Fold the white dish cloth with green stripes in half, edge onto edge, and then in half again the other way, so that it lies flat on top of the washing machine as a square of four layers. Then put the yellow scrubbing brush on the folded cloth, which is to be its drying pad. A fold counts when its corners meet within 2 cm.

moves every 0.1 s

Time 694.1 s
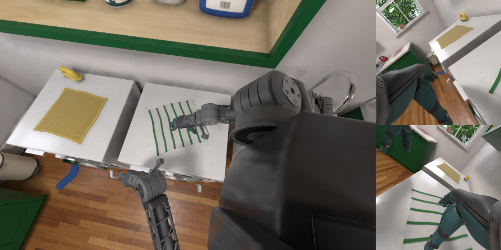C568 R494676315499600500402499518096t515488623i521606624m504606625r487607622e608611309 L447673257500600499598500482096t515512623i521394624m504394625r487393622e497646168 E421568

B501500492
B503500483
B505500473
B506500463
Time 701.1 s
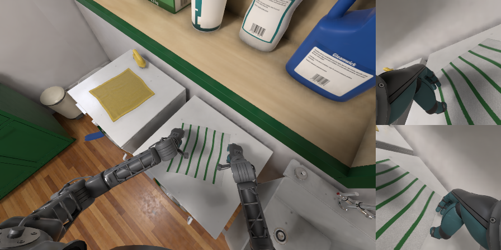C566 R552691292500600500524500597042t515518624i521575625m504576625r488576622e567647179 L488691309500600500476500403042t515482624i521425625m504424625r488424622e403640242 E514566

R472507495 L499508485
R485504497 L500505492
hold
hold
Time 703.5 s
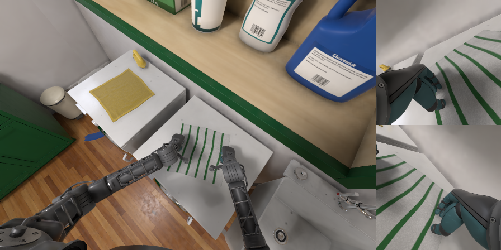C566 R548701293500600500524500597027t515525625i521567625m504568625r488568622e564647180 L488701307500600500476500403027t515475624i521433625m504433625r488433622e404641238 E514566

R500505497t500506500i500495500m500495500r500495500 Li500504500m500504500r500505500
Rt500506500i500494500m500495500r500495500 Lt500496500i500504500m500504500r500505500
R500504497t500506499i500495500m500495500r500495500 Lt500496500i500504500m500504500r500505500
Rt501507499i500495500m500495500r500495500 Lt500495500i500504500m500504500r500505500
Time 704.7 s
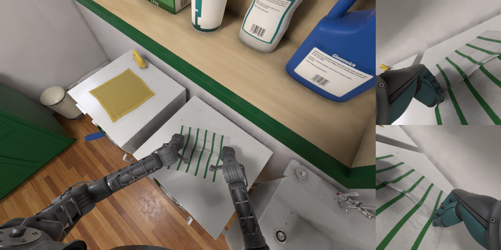C566 R548700293500600500524500597000t515538626i521550626m504550626r487548622e564647180 L488701307500600500476500403001t515464624i521447625m504447625r487451622e404641238 E514566

R500505497t501518494i499493497m500497497 Lt500495500i500505499m500504500
R500504496499499500500t502525492i499490496m500496497 L499505497500500501500t500499500i500505499m500505500
Rt503524491 Lt500497499i500502499m500501500
R501504498t503522492 Lt501489497i499506498m500502499
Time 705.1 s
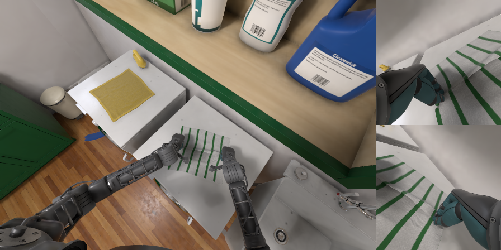C566 R548701292499600499523501597000t513542625i521546624m503549625r488547622e564647180 L489701307500600500476500403000t515464625i521450626m504451626r488453622e404641238 E514566

Ri499492496m501495498 L498505497t501482494i499509497m500504498
R501505498 Lt502478492i499511495m500505497
Li499511495
Ri498491496
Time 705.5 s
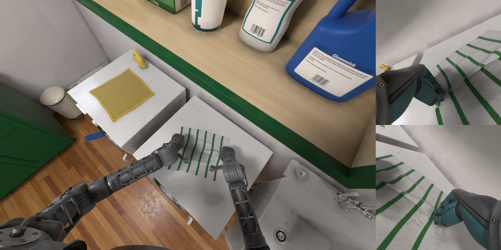C566 R548701292500600499523501597000t513543625i522547624m504548625r488547622e564647180 L488701307500600499476499403000t516463625i522449626m504452625r488453622e404641238 E514566

hold
hold
R500498500e508499503 L500497500
R500491502500501500500e515499507 L501489502
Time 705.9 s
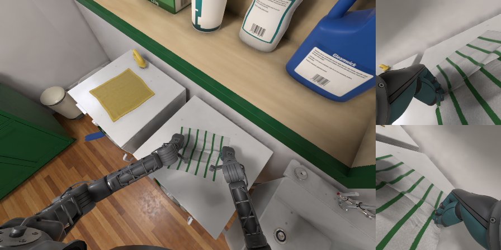C566 R548700292500600499523501597000t513544625i522548625m504549625r488547622e566647180 L488700307500600499476499403000t516462625i522449626m504452624r488453622e404641239 E514566

R501483506e512499508 L503481505
R500480507e504500507 L503479506
R500487504e500500504 L501486504
Re500500502 L500495501
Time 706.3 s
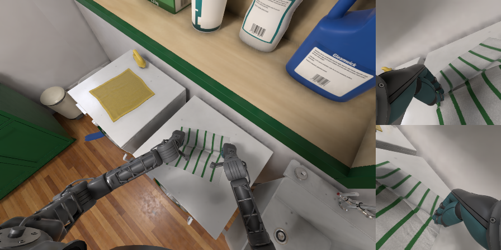C566 R548694294500600499524501597000t513544625i522548625m504549625r488547622e568647183 L489694309500600499476499403000t516462625i522449626m504452624r488453622e404641241 E514566

R500500499500500499500t502500500i499502500m500501500r500504500
hold
Rt502502499i499500500
Rt502505498i499497499m500499499
R501499501t501503499i499498500m500500499 L500499501
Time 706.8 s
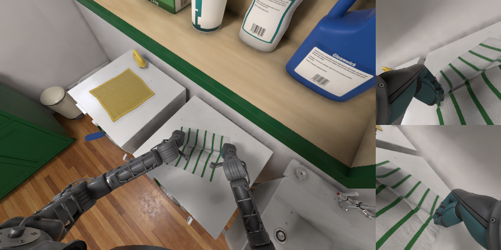C566 R548694294500600499524500597000t514543625i521551626m504550625r488551622e568647183 L489694309500600499476499403000t516462625i522449626m504452624r488453622e404641241 E514566

R501490504 L501490504
R502479509i500498499 L502479508501500500500
R503470514 L504470513
R503465516501501501500 L505465516
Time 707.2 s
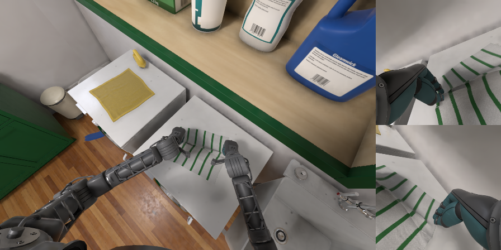C566 R549686298500600500524500597000t514543625i521551626m504550625r488551622e569647187 L490686312500600500476500403000t516462625i522449626m504452624r488453622e405640243 E514566

R504464518t501503498m500499500 L505463519
R504464519 L505463519
R504466519t501503498e507498529 L505466518
R504468518t501504499e512496528 L505469517
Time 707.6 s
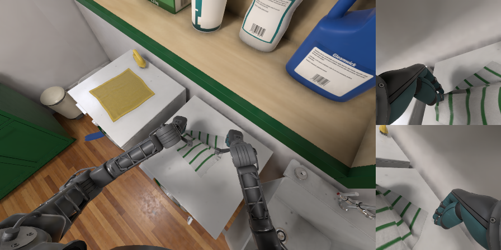C566 R550671305500600500524500597000t514543624i522551625m504550625r488551622e569647197 L492671320500600500476500403000t515462625i522449626m503452624r488453622e408639251 E514566

R505475514 L504476514501500500500
R503483510 L502482510
R501492505 L500491505
R500497501
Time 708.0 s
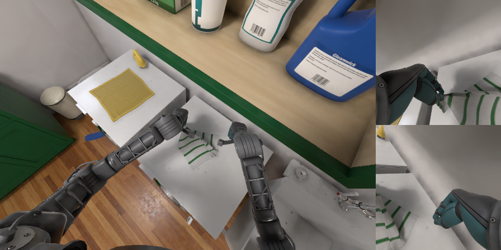C566 R551663310500600500524500597000t514543624i522551625m504550625r488551622e571646204 L493663324500600501476501403000t515462625i522449626m503452624r488453622e411638255 E514566

R498503492502500499500 L499503493502500499500
R496507483505500498500 L496507483505500498500e484501485
R493513472509500498500 L492513471509500498500e476502475
R491516465511500497500t501503499 L490516465511500497500e472502467
